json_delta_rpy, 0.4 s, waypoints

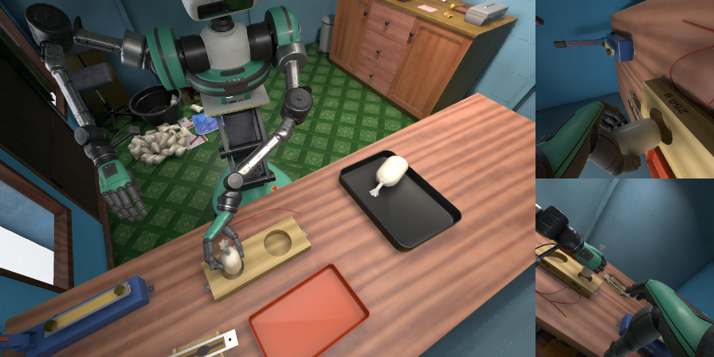R 482 -369 212, 32 13 -94, 91 24 34, 96, tips 15 -12 123, 21 106 124, 4 106 125, -13 107 122, -28 104 102. L 686 -165 117, 82 18 -54, -21 98 0, 47, tips 16 -9 125, 21 -71 125, 5 -70 125, -12 -67 121, -28 -90 109. Base. Camera 947 -85 796, -59 12 -80, 28 96 -5

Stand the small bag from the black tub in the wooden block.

{"right": {"position": {"x": -0.4, "y": -0.1, "z": 0.0}, "index": {"index_x": 0.0, "index_y": -0.1, "index_z": 0.0}, "ring": {"ring_x": 0.0, "ring_y": -0.1, "ring_z": 0.0}}, "left": {"position": {"x": -1.8, "y": -2.9, "z": -1.2}, "rotation": {"roll": 0.6, "pitch": 0.0, "yaw": 0.0}, "grip": 0.33, "thumb": {"thumb_x": -2.0, "thumb_y": -17.0, "thumb_z": -2.0}, "index": {"index_x": -0.3, "index_y": 8.2, "index_z": -1.9}, "middle": {"middle_x": 0.0, "middle_y": 5.2, "middle_z": -1.3}, "ring": {"ring_x": 0.1, "ring_y": 1.4, "ring_z": -0.6}, "little": {"little_x": 0.1, "little_y": -0.1, "little_z": 0.1}}}
